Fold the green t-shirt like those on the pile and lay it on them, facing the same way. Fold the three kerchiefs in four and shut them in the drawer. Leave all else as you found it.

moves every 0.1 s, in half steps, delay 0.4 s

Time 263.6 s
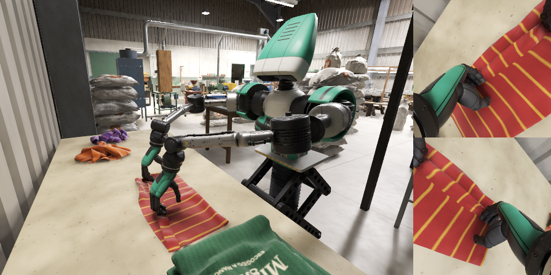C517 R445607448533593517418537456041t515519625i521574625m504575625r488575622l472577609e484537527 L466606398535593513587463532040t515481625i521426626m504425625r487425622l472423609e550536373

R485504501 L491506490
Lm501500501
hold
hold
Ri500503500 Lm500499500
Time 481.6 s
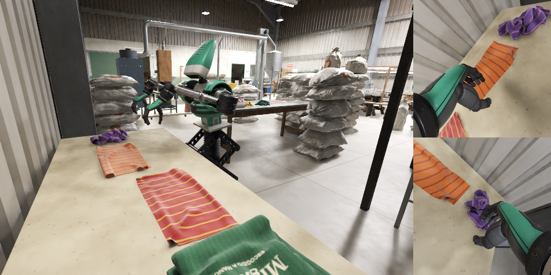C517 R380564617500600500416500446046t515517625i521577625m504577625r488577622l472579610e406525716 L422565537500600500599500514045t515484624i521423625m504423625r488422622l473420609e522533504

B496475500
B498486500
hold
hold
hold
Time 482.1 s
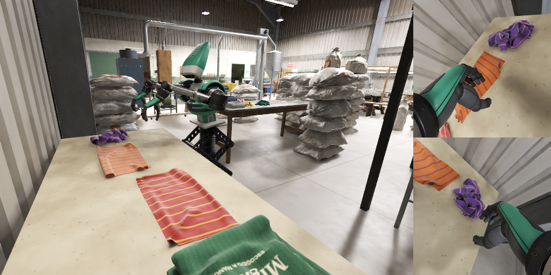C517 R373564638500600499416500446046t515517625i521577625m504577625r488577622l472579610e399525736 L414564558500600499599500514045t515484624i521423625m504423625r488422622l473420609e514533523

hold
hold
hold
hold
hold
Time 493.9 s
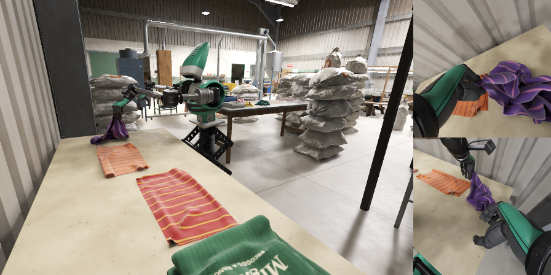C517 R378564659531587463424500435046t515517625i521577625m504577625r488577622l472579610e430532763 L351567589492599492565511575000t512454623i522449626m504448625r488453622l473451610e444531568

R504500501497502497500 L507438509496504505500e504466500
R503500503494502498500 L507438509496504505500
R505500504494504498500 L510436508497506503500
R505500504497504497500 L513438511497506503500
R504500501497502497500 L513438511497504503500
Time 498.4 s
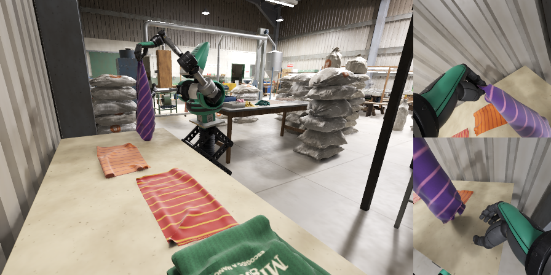C517 R382564658539571441416500445046t515517625i521577625m504577625r488577622l472579610e439533766 L389476602470594484583534544000t512454623i522449626m504448625r488453622l473451610e471481562

hold
hold
hold
hold
hold
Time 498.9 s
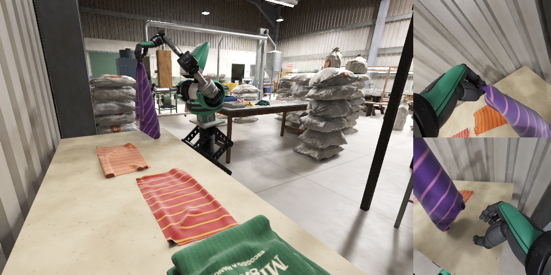C517 R382564658539571441416500445046t515517625i521577625m504577625r488577622l472579610e438533766 L389476602470594484583534544000t512454623i522449626m504448625r488453622l473451610e471481562

hold
hold
hold
hold
hold
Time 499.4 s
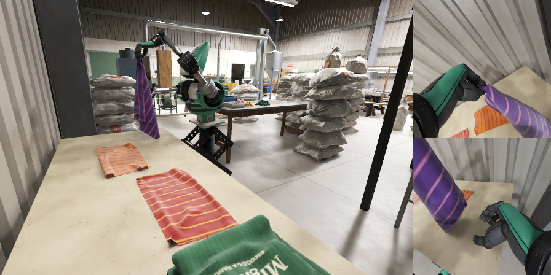C517 R382564658539571441416500445046t515517625i521577625m504577625r488577622l472579610e439533766 L389476602470594484583534544000t512454623i522449626m504448625r488453622l473451610e471481562

hold
hold
hold
hold
hold
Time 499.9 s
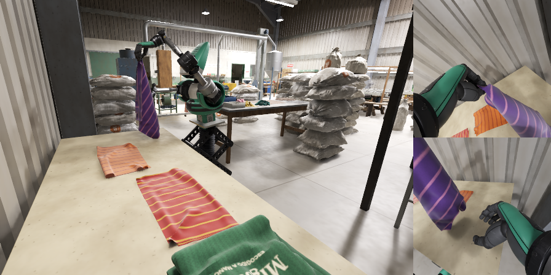C517 R382564658539571441416500445046t515517625i521577625m504577625r488577622l472579610e439533766 L389476602470594484583534544000t512454623i522449626m504448625r488453622l473451610e471481562

hold
hold
hold
hold
hold
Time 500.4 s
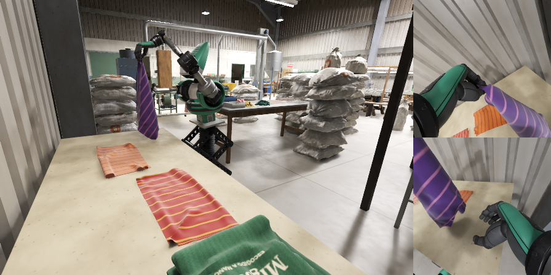C517 R382564658539571441416500445046t515517625i521577625m504577625r488577622l472579610e439533766 L389476602470594484583534544000t512454623i522449626m504448625r488453622l473451610e471481562

hold
hold
hold
hold
hold
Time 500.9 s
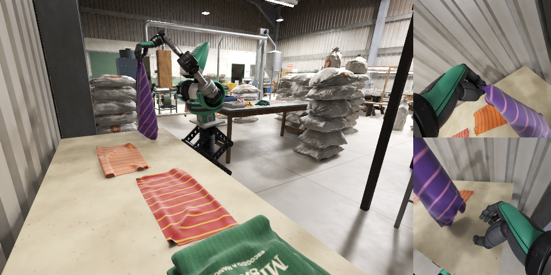C517 R382564658539571441416500445046t515517625i521577625m504577625r488577622l472579610e439533766 L389476602470594484583534544000t512454623i522449626m504448625r488453622l473451610e471481562

hold
hold
hold
hold
hold
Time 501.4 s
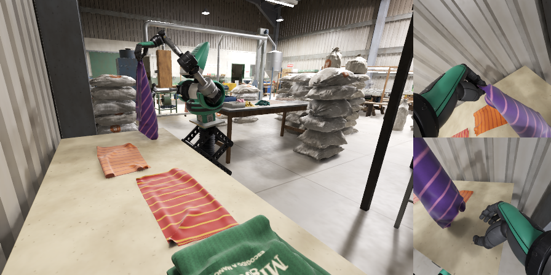C517 R382564658539571441416500445046t515517625i521577625m504577625r488577622l472579610e439533766 L389476602470594484583534544000t512454623i522449626m504448625r488453622l473451610e471481562

hold
hold
hold
L502498501500504500500
L503498499500510500500
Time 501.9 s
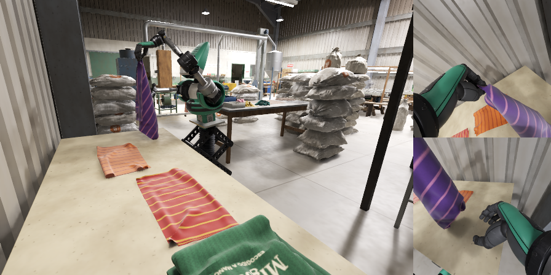C517 R382564658539571441416500445046t515517625i521577625m504577625r488577622l472579610e439533766 L389476602470594484583534544000t512454623i522449626m504448625r488453622l473451610e471481562

R501498498500502500500 L501498496500516500500
L501498496500520500500
R503500499 L503498497500522500500
R502500501498502499500 L501498496500524500500
L501498496500526500500
R501500498 L501498496502526501500
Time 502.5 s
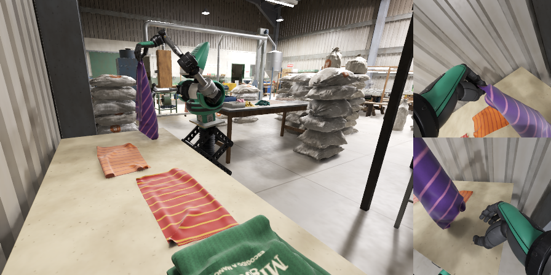C517 R382564658538571440416500446046t515517625i521577625m504577625r488577622l472579610e439533766 L390475602469594487587534535000t512454623i522449626m504448625r488453622l473451610e472483559

L501498496502524501500
R501500498499502497500 L502498494500524500500
L503498497500526500500e507514481
R502498501 L503498497500526500500
L501498496500524500500
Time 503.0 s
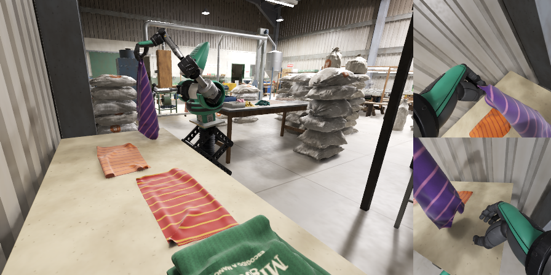C517 R382564658538570440415500447046t515517625i521577625m504577625r488577622l472579610e439533766 L390475602466594495593534514000t512454623i521450626m504448626r488453622l473451610e473488553

R501498498500502500500 L501498496502524501500
R501500498 L501498496502526501500
L502498494500526500500
R502500501498502499500 L502498494500524500500
L501498496502524501500
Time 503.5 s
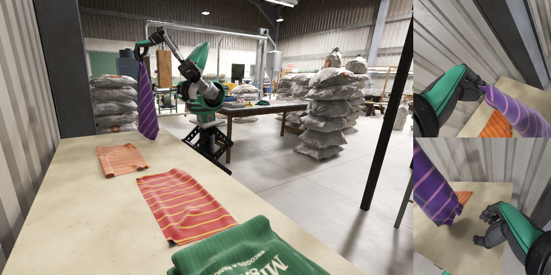C517 R383564658538569439415500448046t515517625i521577625m504577625r488577622l472579610e439533766 L390475601466594503594534492000t512453623i521450626m504448626r488453622l473451610e473492548

R501500498 L501498496500526500500
L500498496500526500500
R501500498500502500500 L499498497500524500500
L501498496502524501500
L503498497500526500500
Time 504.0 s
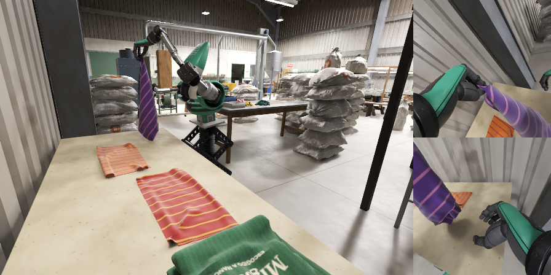C517 R383564657537569438414500449046t515517625i521577625m504577625r488577622l472579610e440533766 L391474600467594511589534470000t511453623i521450626m504448626r488453622l473451610e472497546

R503498499498502499500 L501498496501526498500
L501498498501526498500
L501500498500524500500e492506503
L500498496500524500500
R501500498500502500500 L501498496500524500500
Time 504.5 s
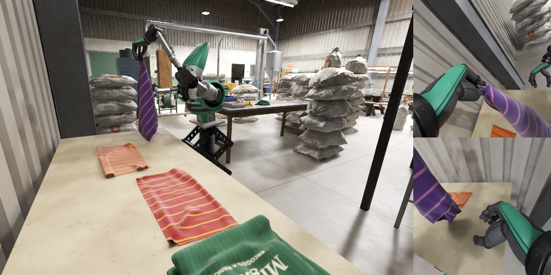C517 R383564657536568437413500450046t515517625i521577625m504577625r488577622l472579610e440533766 L391474599471594518579534450000t511453623i521450626m504447626r488453622l473451610e469500546

L501498498500526500500
R503500499498502499500 L499498497500526500500
L499500497500524500500
L501500496500524500500
L501498496500526500500
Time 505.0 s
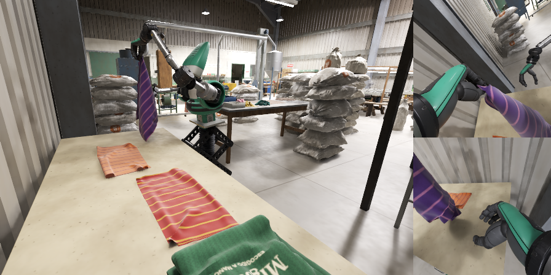C517 R383564657536568436413500451046t515517625i521577625m504577625r488577622l472579610e440532766 L391474599476594525566534433000t511453623i521450625m504447626r488453622l473451610e465502549

R501498498500502500500 L501498496500524500500
L501498498500522500500
L501498498500520500500
R502500501498500499500 L501498498501518498500
L500498500501512498500
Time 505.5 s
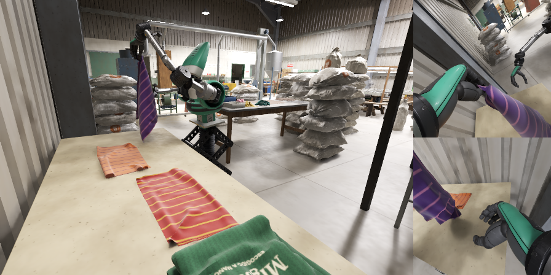C517 R383564657535567435412500452046t515517625i521577625m504577625r488577622l472579610e441532766 L392473598482594530548534419000t511453623i521450625m504447626r488453622l473451610e461501554

L502498501500506500500
R501498498
hold
L500500500
hold
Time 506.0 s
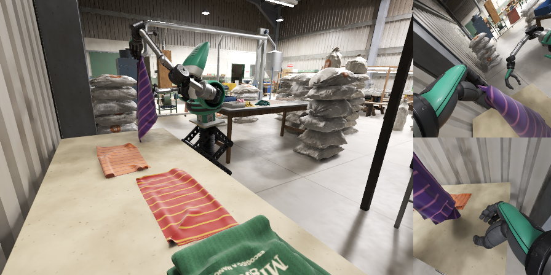C517 R383564657535567434412500453046t515517625i521577625m504577625r488577622l472579610e441532766 L392473598487594532537535414000t510453622i521450625m504446627r488453622l473451610e458499558

hold
hold
hold
hold
hold
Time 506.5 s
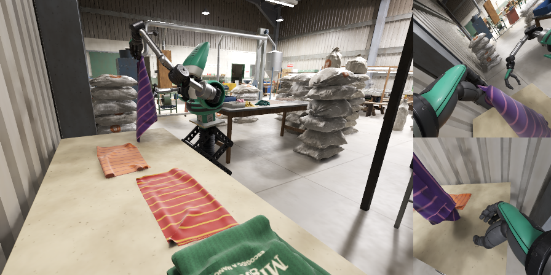C517 R383564656535567434412500453046t515517625i521577625m504577625r488577622l472579610e441532766 L392473598487594532537535414000t510453622i521450625m504446627r488453622l473451610e458499558

hold
hold
hold
hold
hold
hold
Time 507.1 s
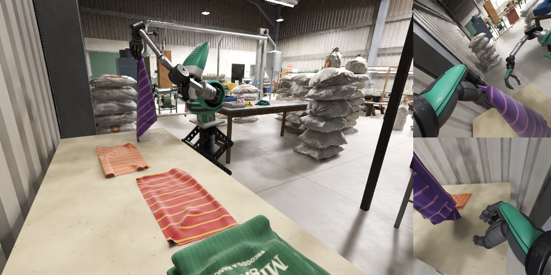C517 R383564656535567434412500453046t515517625i521577625m504577625r488577622l472579610e441532766 L392473598487594532537535414000t510453622i521450625m504446627r488453622l473451610e458499558

hold
hold
hold
R491496495500498500500t500503500i500497500m500497500r500498500l500499500
R481490488500494500500t500506500i500498500m500498500l500498500
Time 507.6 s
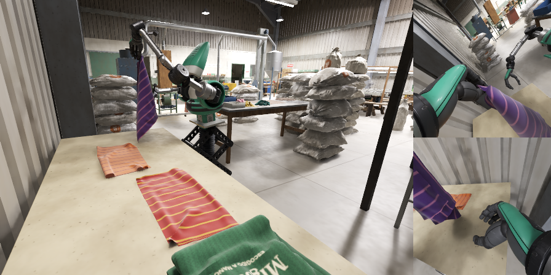C517 R383564656535567434412500453046t515517625i521577625m504577625r488577622l472579610e441532766 L392473598487594532537535414000t510453622i521450625m504446627r488453622l473451610e458499558

R472486483500490500500t500502500m500498500l500500499
R468484477498486499500i500499500l500498500
R464482471498484499500
R463482469498484499500
R465482468498484499500
R469484465498484499500
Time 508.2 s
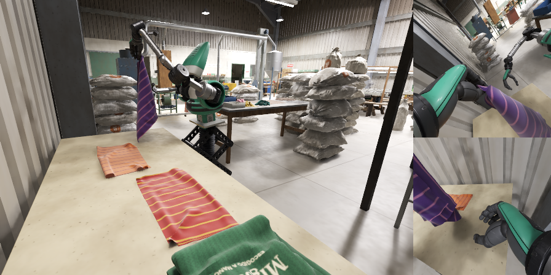C517 R379562654539567436415500448040t515520625i521575625m504575625r488575622l472578609e432532763 L392473598487594532537535414000t510453622i521450625m504446627r488453622l473451610e458499558

R471484463498484499500
R473488464499482497500
R476490461497482497500
R480492456496482499500
R484492451498482499500
